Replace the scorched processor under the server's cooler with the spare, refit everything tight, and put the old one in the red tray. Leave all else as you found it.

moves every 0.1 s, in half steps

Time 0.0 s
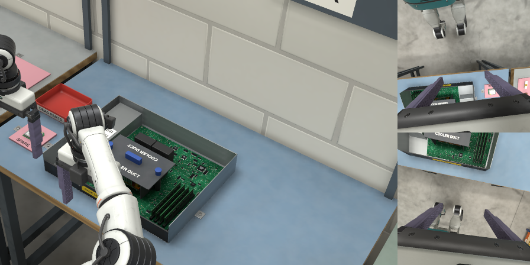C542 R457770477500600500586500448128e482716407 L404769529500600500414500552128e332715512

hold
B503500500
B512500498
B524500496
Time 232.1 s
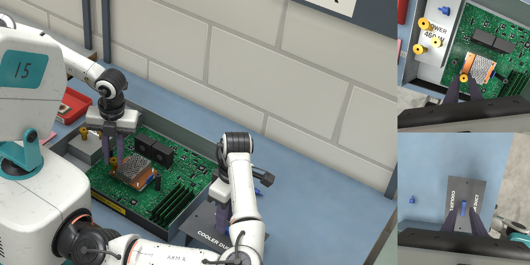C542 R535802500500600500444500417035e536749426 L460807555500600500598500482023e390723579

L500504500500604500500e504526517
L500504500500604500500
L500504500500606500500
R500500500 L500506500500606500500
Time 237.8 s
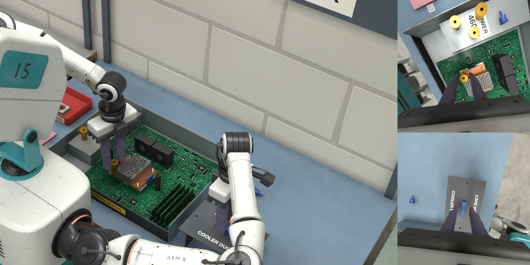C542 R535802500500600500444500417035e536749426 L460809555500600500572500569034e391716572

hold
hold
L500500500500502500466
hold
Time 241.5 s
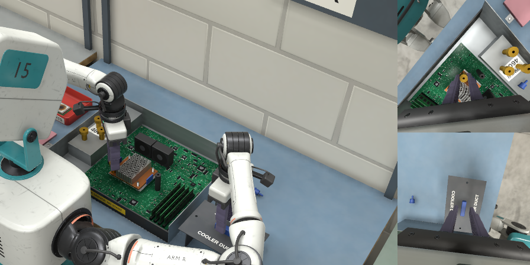C542 R535802500500600500444500417035e536749426 L460809555500600500479500598023e394751590

L500500500500558500500
L500500500500520500500
hold
hold
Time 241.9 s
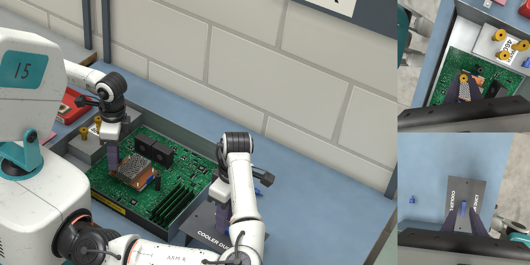C542 R535802500500600500444500417035e536749426 L460809555500600500505500600023e394752590

L500500500500500500511
hold
hold
hold
L500500498500492500500
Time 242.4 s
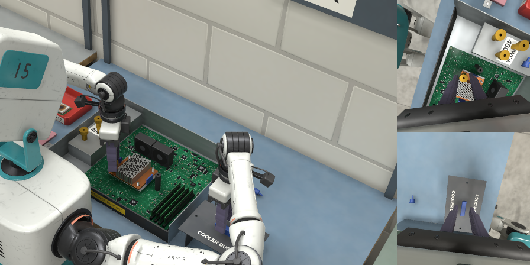C542 R535802500500600500444500417035e536749426 L460809555500600500505500600034e394752590

L500500498500456500500
L500500500500418500500
L500500500500400500500
L500500500500398500500
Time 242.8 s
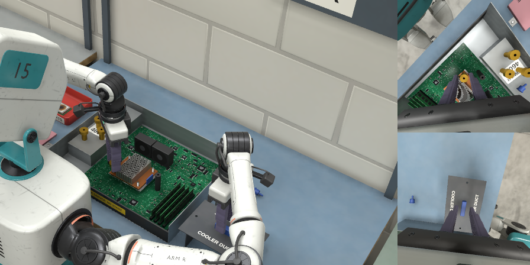C542 R535802500500600500444500417035e536749426 L460809555500600500454500589034e394750590

L500500500500398500500e495480497
L500500500500396500500
L500498500500396500500
L500500500498398500500
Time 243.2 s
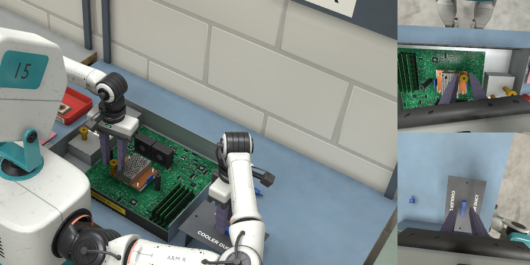C542 R535802500500600500444500417035e536749426 L460809555500600500404500529034e393746589

L500500500499398498500
L500500502500398500500e495476495
L500500500500398500500
L500500500500398500500
